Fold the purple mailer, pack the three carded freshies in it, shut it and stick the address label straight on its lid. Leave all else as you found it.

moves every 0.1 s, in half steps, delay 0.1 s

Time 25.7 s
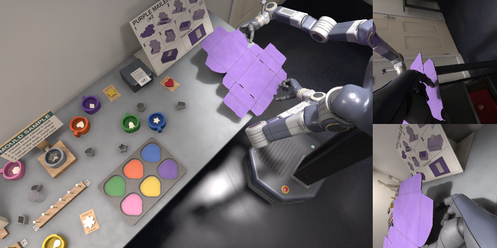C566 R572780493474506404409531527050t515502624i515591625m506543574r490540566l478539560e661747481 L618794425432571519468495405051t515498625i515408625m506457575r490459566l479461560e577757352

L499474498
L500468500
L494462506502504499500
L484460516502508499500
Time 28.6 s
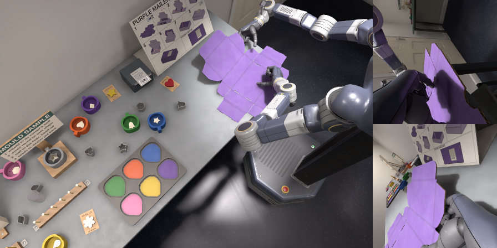C566 R579782485499526403404528508051t515502624i515592625m506544574r490540566l478539560e660745483 L600793445442570543443503418051t511499624i515408625m506457575r490459566l479461560e562741345

R524500475516468506500 Lt519496501
R527500475516470509500 Lt519495501
R529502476517472511500 Lt520495501
R531502477519474514500e518506505 Lt520495500
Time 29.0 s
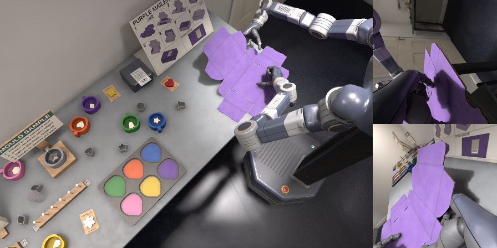C566 R585783480519538409403523490052t515502624i515593625m506544575r490540566l478539560e660745483 L600793445442570543443503418051t512499624i515408626m506457575r490459566l479461560e562741345

R529498478522476514500i501494501e529512504 Lt521495500
R529494478523480513500
R528488477528486510500 Lt521495500
R528484477530492509500i502493501
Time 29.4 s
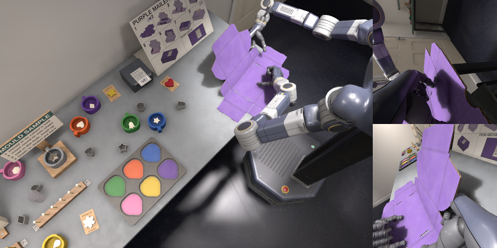C566 R591783477528555421404516477052t515502624i514594625m506544575r490540566l478539560e668749483 L600793445442570543442503418051t512499624i516408626m506457575r490459566l479461560e562741346

R532486472529494507500 Li502500500
R537490468525494505500i503492501 Lt521495500
R538500467519496504500
R538510467512496504500i502492501 Lt522494499i501501500
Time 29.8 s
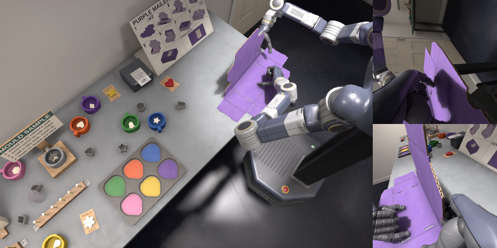C566 R598781472527572436404516477052t515502624i515593625m506544575r490540566l478539560e679755480 L600793444442570543442502418052t513499624i516407625m506457575r490459566l479461560e562741346

R533516473506496501500i501492500
R524516482504498499500 Li501502500
R512510489 Li500502500
R502504496i500494501 Li500503500
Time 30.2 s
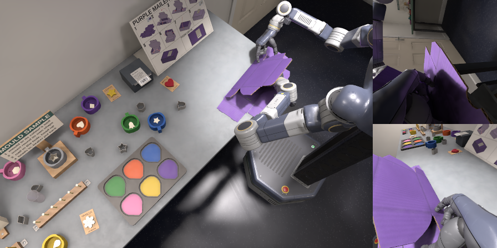C566 R604783467526576441404515477050t515502624i516591625m506544575r490540566l478539560e683759475 L600793444442570542442502418052t513499624i516406625m506457575r490459566l479461560e562741346

R495498503496500498500i500494501 Lt522494500
R487494509495500496500 Lt523494500
R478488517493500497500i499496500 Li501503501
R472488523492502498500i499498500 Lt523493500
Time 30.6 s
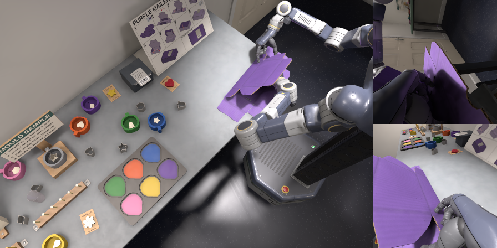C566 R602782468527574439404515476049t515502624i516587626m506544575r490540566l478539560e680757478 L600793445442570542443501418052t513499624i515407625m506457575r490459566l479461560e562741346

R471494522489502498500i499500500
R473500520488502496500i500501500
R478504517485504496500i500502500 Lt524493500i501503501
R481506515485504496500i500503500
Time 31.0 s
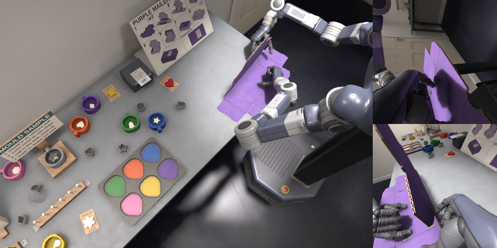C566 R596781473528568432404516476049t515502624i515588626m506544575r490540566l478539560e673752482 L600793445442570542442502418051t513499624i515408625m506457575r490459566l479461560e562741346

R486508512485502496500i500503500 Lt524493499
R488508511483502497500
R489508509485504496500i500502500 Li500503500
R491506508486504497500i500501500 Lt524492499
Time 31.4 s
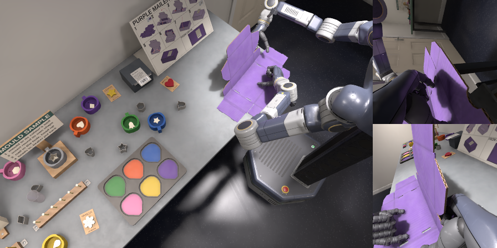C566 R592783476528558423404516476050t515502624i515591626m506544575r490540566l478539560e667749483 L600793445442570542442501418051t514499624i515408626m506457575r490459566l479461560e562741346

R493506504489502498500
R495506503492502498500 Lt525493499
hold
hold
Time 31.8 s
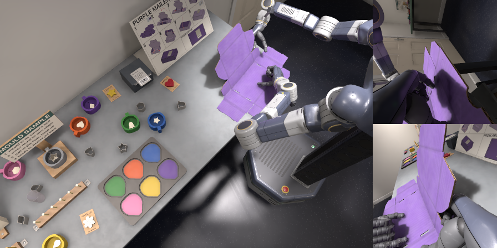C566 R591783477528551419404515477051t515502624i515592626m506544575r490540566l478539560e664747483 L600793444442570542443501418050t514498624i515409625m506457575r490459566l479461560e562741347

Li501501500
Rm500499500
Lt525492499
Lt526493499i501500500
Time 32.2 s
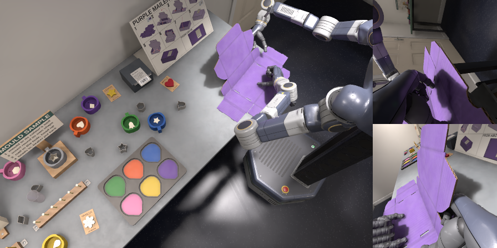C566 R591783477528551419404515477051t515502624i515592626m506543574r490540566l478539560e664747483 L600793444441569542443501418050t514498624i515409625m506457575r490459566l479461560e562741347

hold
R501502502501500502500
R506504506509500506500
R513506513518502512500e533510502 Li501500501
R519510518524502518500e546516501
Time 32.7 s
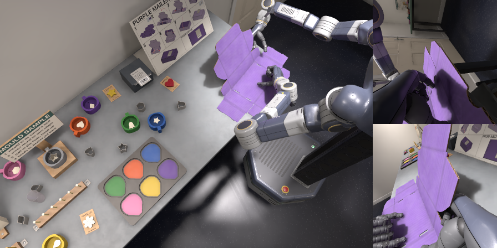C566 R592784478526556421403513478050t515502624i515592626m506543574r490540566l478539560e668749483 L600792444441569542443501418050t514498624i515409625m506457575r490459566l479461560e562741347

R522510519528502520500m500501500 Lt525493500
R522510519529502522500 Li501499500
R520510520530502523500
R520510520529502522500
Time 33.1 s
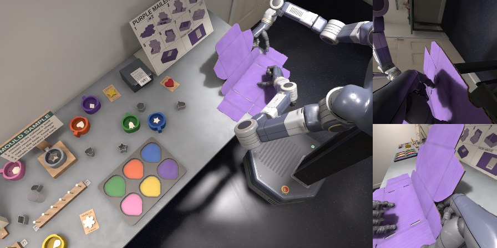C566 R596787483514575435402502481051t515502624i515592626m506544574r490540566l478539560e679754481 L600792444441569542443501418050t514498625i515409626m506457575r490459566l479461560e562741347

R524510518527502523500
R529508512522502526500 Lt524493499i500498499
R532500501515502523500
R534488487507502517500
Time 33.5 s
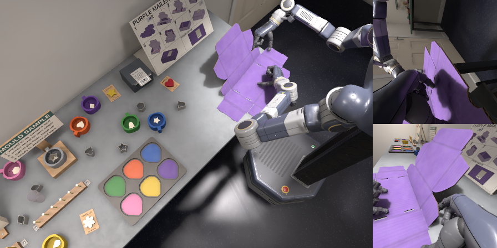C566 R601790487498587450402487482051t515502624i515592626m506544574r490540566l478539560e688761473 L600792444441569542443501418050t514498625i515409625m506457575r490459566l479461560e562741347

R532482472505500511500 Lt524494499
R528482460508500502500 Lt523493499
R520482451511500498500
R510482443513502494500e515516461 Lt523493499
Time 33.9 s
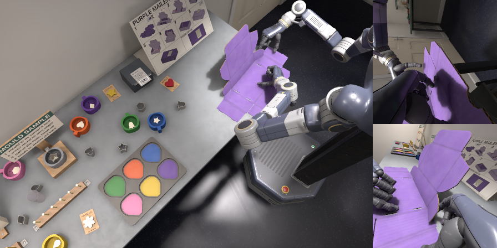C566 R608786481492589456403482482051t515502624i514592626m506544574r490540566l478539560e694766463 L600792445441569542443500418051t514498625i515408625m506457575r490459566l479461560e562741347

R499488441514502493500
R487494441513500494500i501500500 Lt522493499
R475502447509500496500 Li500501501
R462510458508500497500
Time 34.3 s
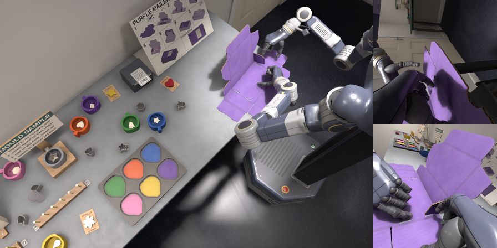C566 R607784468495594465402488482051t515502624i515591626m506544574r490540566l478539560e694769456 L600793444441569542443501418051t514498624i515407625m506457575r490459566l479461560e562741347

R456516469
R453520481 Li501501500
R458522492500500500500i501501499
R467518498 Lt521494500
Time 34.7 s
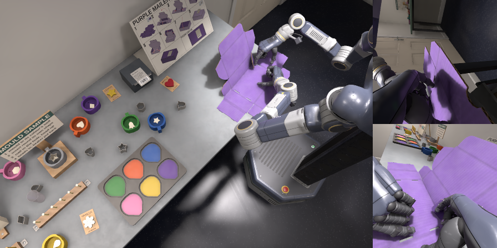C566 R597788462496595468402490482050t515502624i515591626m506544574r490540566l478539560e690768459 L600793444441569542443501418051t514498624i515407626m506457575r490459566l479461560e562741347

R478512500i500502499 Li501502500
R490506499
R503500501i499503500
R514494500 Lt521493500
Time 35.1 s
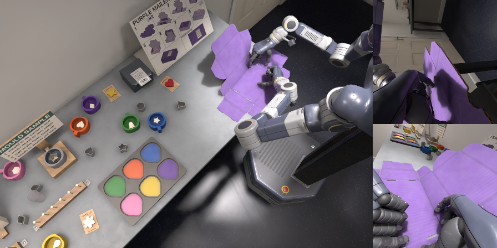C566 R593790462496595468402490482050t515502624i516590625m506544574r490540566l478539560e689767460 L600793445441570542443501418051t514498624i515408625m506457575r490459566l479461560e562741347

R523486499i499502500
R532482501
R534482504
R534486511i499500501
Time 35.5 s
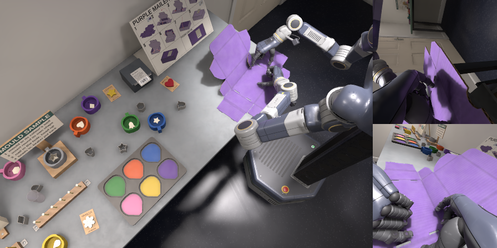C566 R599787463496595468402489482052t515502624i515593625m506544574r490540566l478539560e691769457 L600793444442570542443501418051t514498624i515408625m506457575r490459566l479461560e562741347

R532488515i500500501e515500497
R528490517498500501500i500499500
R524494522496500501500
R519498526496498501500i500499500 Lt521493500
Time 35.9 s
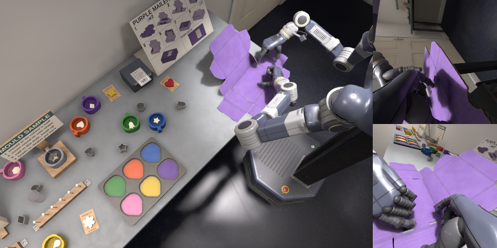C566 R606784466495594467402488482051t515502624i515592625m506544574r490540566l478539560e694769456 L600793444442570542443501418051t513498624i515408625m506457575r490459566l479461560e562741346

R513498527494498502500
R513498530495498503500
R519498528503496505500 Lt520493500i501502501
R527494523516492509500
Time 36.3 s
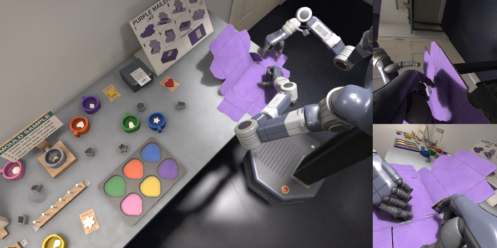C566 R609784473494593464403486481051t515502624i515592626m506544574r490540566l478539560e695768458 L600793444442570542443501418051t513498624i515408625m506457575r490459566l479461560e562741346

R532490515524488511500
R531490511528486510500 Li501502500
R527492508526488509500
R521496506519492507500
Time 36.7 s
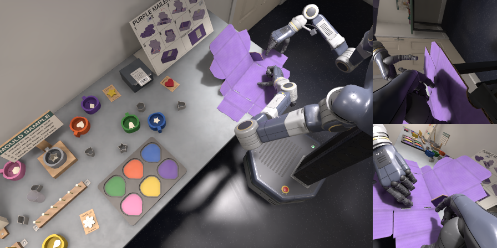C566 R615782477488597480406483470051t515502624i515592626m506544574r490540566l478539560e697770453 L600793444442570542443501418051t513498624i515408626m506457575r490459566l479461560e562741346

R511498502512494504500
hold
hold
R500500500
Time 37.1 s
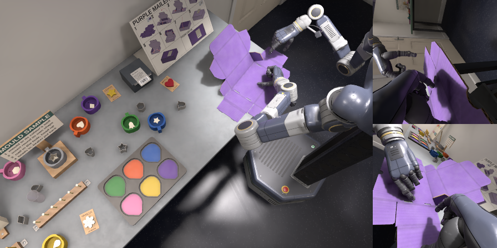C566 R617782478486598487408482465051t515502624i515592626m506544574r490540566l478539560e698770451 L600793444442570542443501418051t513498624i515408625m506457575r490459566l479461560e562741346

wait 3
Lt520492499
R498500501 Li501501500
hold
Lt520492500
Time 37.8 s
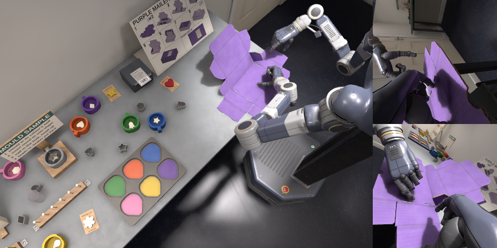C566 R617782478486598487408482465051t515502624i515592626m506544574r490540566l478539560e698770451 L600793444442570542443501418051t513498624i515408625m506457575r490459566l479461560e562741346

hold
Lt521492500
L496516501 B499500500
L492516503 B497500501
L490516507i501502500 B495499501
L487516509 B493499501
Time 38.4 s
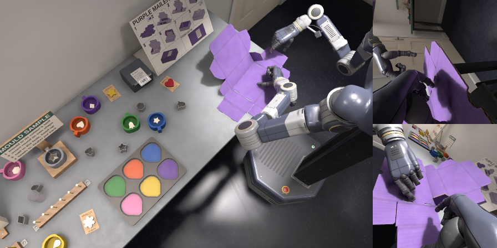C566 R618782477486598487408483465051t515502624i515592626m506544574r490540566l478539560e698770451 L600793445442570542443501418051t514498624i515408625m506457575r490459566l479461560e563740346

L483516511t521492501i501502501 B491499502
L482516512 B490499503
L478516514501500494500 B488498503
L477516515501502494500 B487498503
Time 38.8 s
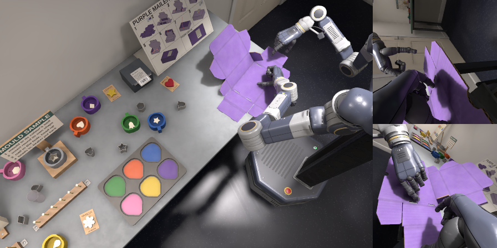C566 R621782474486598487408482464051t515502624i515592626m506544574r490540566l478539560e702770449 L600792445442570541443501418050t514498625i515409626m506457575r490459566l479461560e565738344

L475518517 B486498503
L473518518 B486498503
L472516519t521492499i501501500 B485498503
L472516519504500495500 B484498503
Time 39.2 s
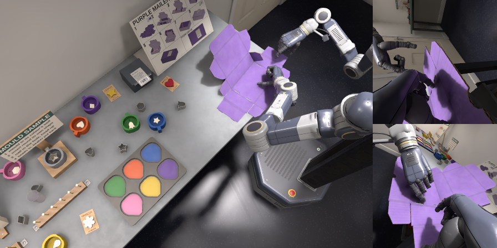C566 R626782471486598487409482464051t515502624i515592626m506544574r490540566l478539560e707770446 L600792445442570541443501418050t514498625i515409626m506457575r490459566l479461560e569735342

L472518519504502495500 B484498504
L473516518e496492505 B485498504
L473516518e496494505 B486498503
L476516518e499500503 B487498503
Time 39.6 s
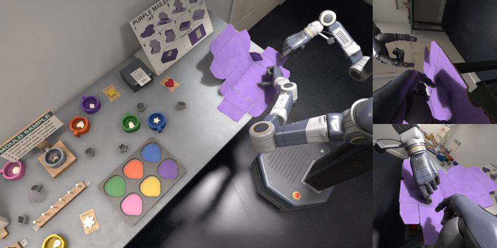C566 R631782467486598487409482463051t515502624i515592626m506544574r490540566l478539560e712770443 L600792444441569542443501418050t514497624i516409626m506457575r490459566l479461560e573731341

L478518517503500493500t520493500e502504499 B487498503
L478518514e503506498 B488498502
L482516512t521493500i500500499e504510495 B490499502
L485516510503502493500e506512494 B492499502
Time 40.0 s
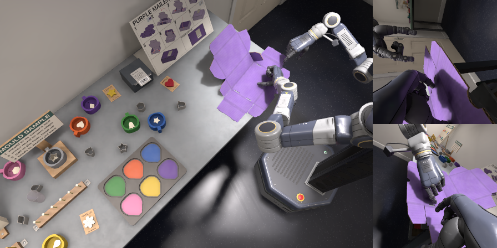C566 R635782464486598487409482462051t515502624i515592626m506544574r490540566l478539560e716770440 L600792445441570541443501418050t514498624i515409625m506457575r490459566l479461560e577729340

L488516508i500499500 B494499501
L491518504t521493499 B496499501
L495518503
hold
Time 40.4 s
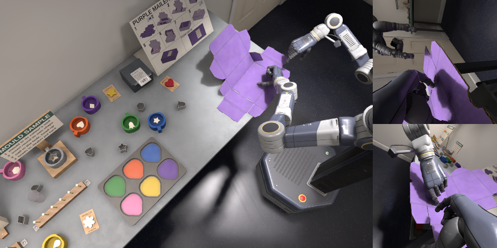C566 R636782463486598487409482462051t515502624i515592626m506544574r490540566l478539560e717770440 L600792445441570541443501418051t515498624i515408625m506457575r490459566l479461560e579728339

hold
hold
hold
L500500500500500500500e503510493
